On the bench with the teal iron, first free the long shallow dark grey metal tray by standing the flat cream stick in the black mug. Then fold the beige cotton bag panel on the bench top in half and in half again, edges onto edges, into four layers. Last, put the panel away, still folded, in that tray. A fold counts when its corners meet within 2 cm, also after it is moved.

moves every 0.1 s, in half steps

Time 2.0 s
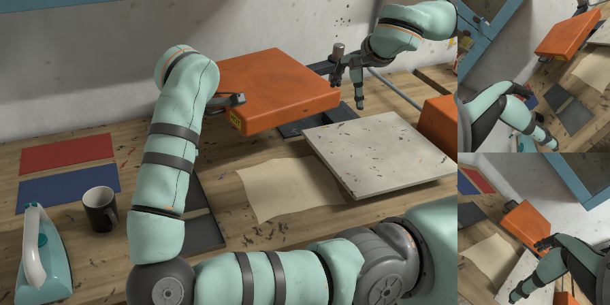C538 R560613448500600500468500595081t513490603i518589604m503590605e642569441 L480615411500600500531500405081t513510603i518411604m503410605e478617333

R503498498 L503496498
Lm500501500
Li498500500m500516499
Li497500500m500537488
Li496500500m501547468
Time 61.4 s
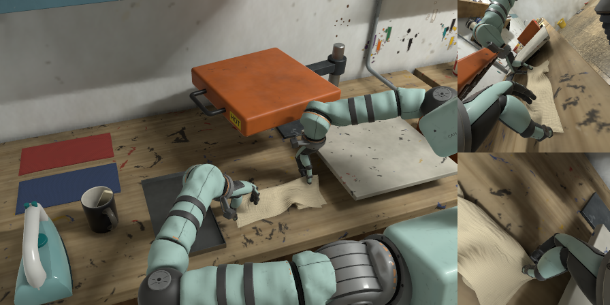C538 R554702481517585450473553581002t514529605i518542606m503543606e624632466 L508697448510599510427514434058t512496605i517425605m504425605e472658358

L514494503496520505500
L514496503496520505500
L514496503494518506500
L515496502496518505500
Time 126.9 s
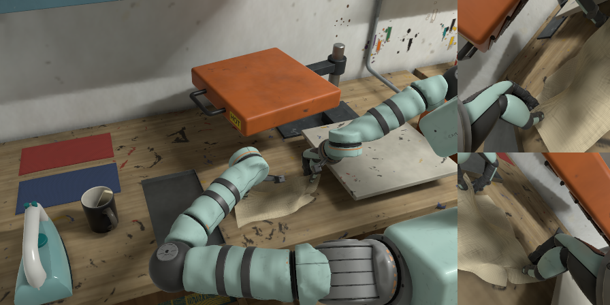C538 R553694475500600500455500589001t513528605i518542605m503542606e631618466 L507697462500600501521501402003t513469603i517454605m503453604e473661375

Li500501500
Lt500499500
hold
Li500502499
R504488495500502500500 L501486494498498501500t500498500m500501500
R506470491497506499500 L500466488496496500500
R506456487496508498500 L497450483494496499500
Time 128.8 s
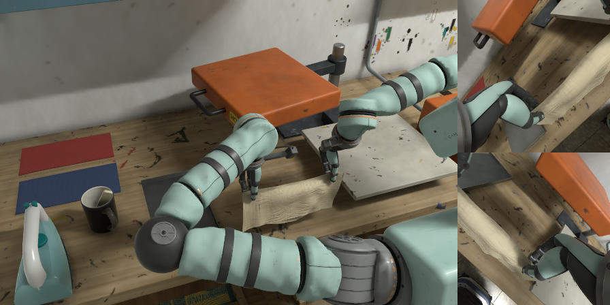C538 R560672451510595471470530590001t513528605i518542605m503542606e634605461 L511672435509595471530469410002t513469603i518455605m503454605e472634365

hold
R503496498
hold
hold
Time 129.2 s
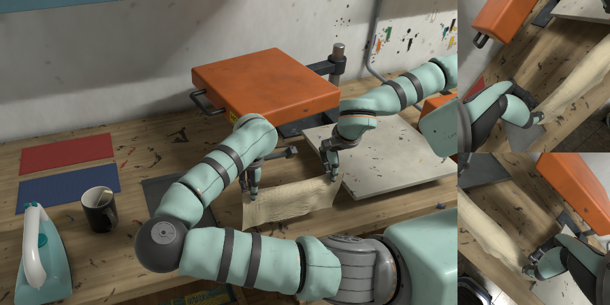C538 R560672451510595471470531590001t513528605i518542605m503542606e634605461 L511672435509595470530469410002t513469603i518455605m503454605e472634365

hold
hold
hold
hold
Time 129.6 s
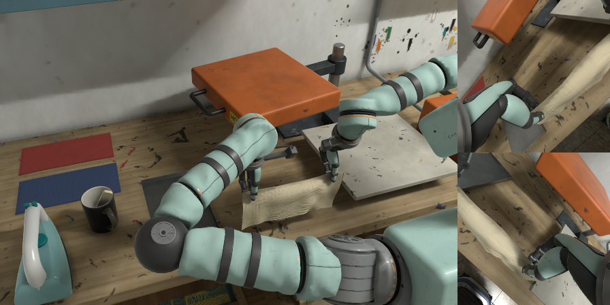C538 R560672451510595471470531590001t513528605i518542605m503542606e634605461 L511672435509595470530469410002t513469603i518455605m503454605e472634365

hold
hold
hold
hold
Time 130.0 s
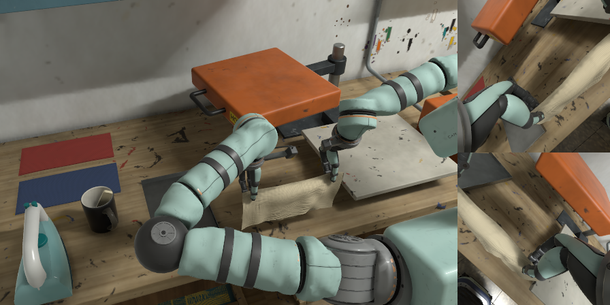C538 R560672451510595471470531590001t513528605i518542605m503542606e634605461 L511672435509595471530469410002t513469603i518455605m503454605e472634365

hold
hold
hold
hold
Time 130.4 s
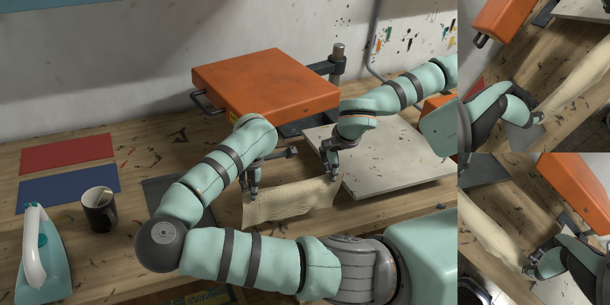C538 R560672451510595471470531590001t513528605i518542605m503542606e634605461 L511672435509595471530469410002t513469603i518455605m503454605e472634365

hold
hold
hold
hold
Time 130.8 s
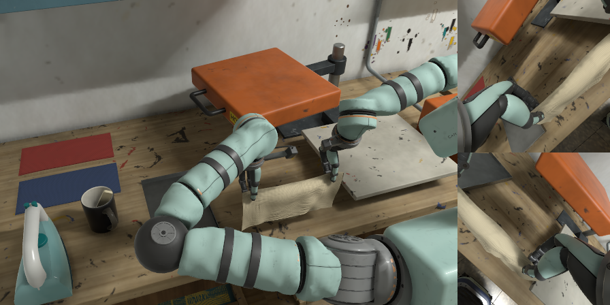C538 R560672451510595471470531590001t513528605i518542605m503542606e634605461 L511672435509595471530469410002t513469603i518455605m503454605e472634365

hold
hold
hold
hold
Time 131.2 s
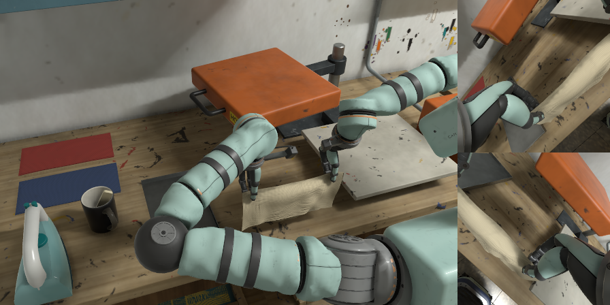C538 R560672451510595471470531590001t513528605i518542605m503542606e634605461 L511672435509595471530469410002t513469603i518455605m503454605e472634365

R501502497492500498500 L502500496493500497500
R501506494485500495500 L501504494485500495500
R501508494481500493500 L500506496480500494500
R500506496480500494500 L500508496480500494500
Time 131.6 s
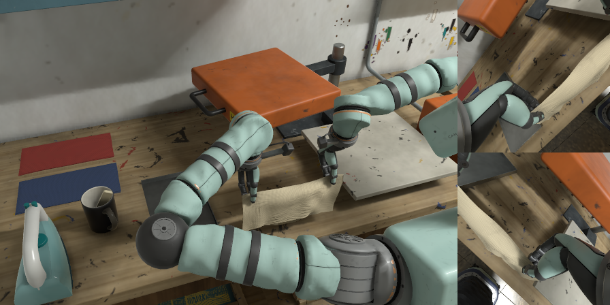C538 R560674450514591460472542586001t513528605i518542605m503542605e633608462 L511674434513590460528457414002t513469603i518455604m503454605e472635368

R499506494480500494500 L500508493480500494500
R500510496480500494500 L501508494480500494500
R499516506482500494500 L498514508482500494500
R496522521485500495500 L495522522485500495500
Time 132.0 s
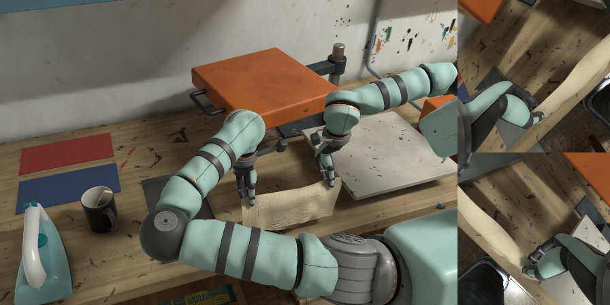C538 R559676449518584449474554580001t513528605i518542605m503542605e632613464 L510676433517584448526445420002t513469603i518455604m503454605e473637373

R491528536488500496500 L490528534489500497500
R491532543492500498500 L491530543492500498500e508540551
R492532545494500499500 L492530545494500499500
R494530544497500499500 L493530542497500499500
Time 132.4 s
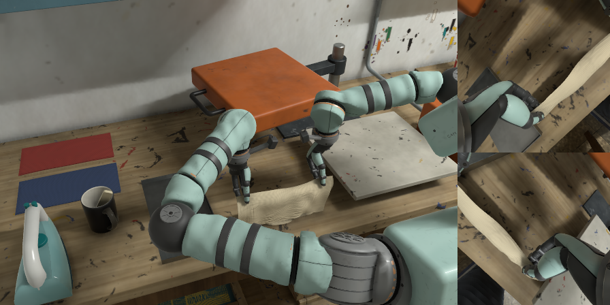C538 R557685460520579442475562575001t513528605i518542605m503542606e629620466 L508684444520579441525438425002t513469603i518455604m503454605e474644383

R496528543 L496530540
R497528542 L497528542
R496528540501500502500 L497528542
R498530539 L498528539
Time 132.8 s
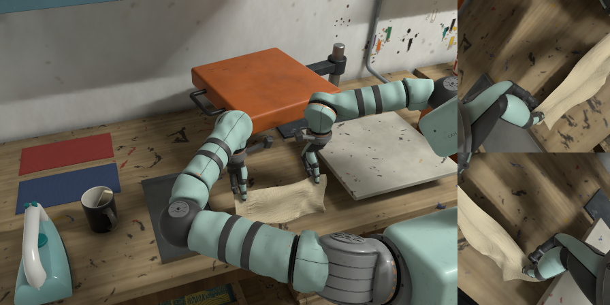C538 R555692469520579442475562575001t513528605i518542605m503542605e626626466 L507692453520578441524438425002t513469603i518455604m503454605e477650391

R499528536504500502500 L498528534504500502500
R498526534507500503500 L497528533507500503500
R497524530508500502500 L498524532509500504500
R498524527508500502500 L499522529509500504500
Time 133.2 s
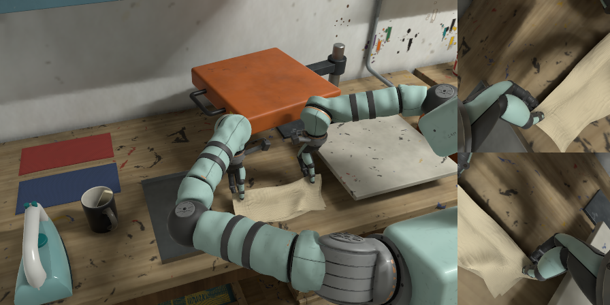C538 R554698477519581445474558577001t513528605i518542605m503542606e624631466 L505698461518581445526442423002t513469603i518455604m503454605e480656396

R500520526509500504500 L499520524509500504500
R499514522 L499514522
R500506512504500502500 L500504512504500502500
hold
